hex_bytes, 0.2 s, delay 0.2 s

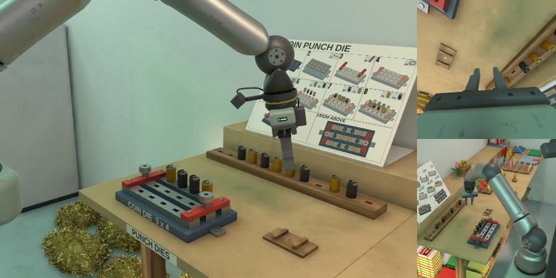R 174 295 806, 19 98 -3, 16 0 99, 30. Base. Camera 405, 0 29 96, 100 -1 0

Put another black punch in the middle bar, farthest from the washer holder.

6068AD8F47FE74C800BAB800800800
